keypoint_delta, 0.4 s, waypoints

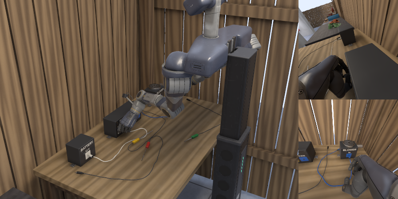R 183 916 1931, -42 88 -23, -48 0 88, 12, tips 17 28 107, 17 66 108, 6 44 74, -10 40 66, -21 39 60. L -170 1015 1649, -32 93 15, 45 2 89, 0, tips 15 -36 106, 18 -56 109, 7 -45 62, -10 -43 56, -22 -42 51. Base. Camera 1048, 0 44 90, 100 1 0

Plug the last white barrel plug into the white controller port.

R499500501503501495499501503t500500500i500500500m500500500r500500500l499500500 L504503496488494510487494510t506477484i506524481m500500500r500500500l500500500 B500500500
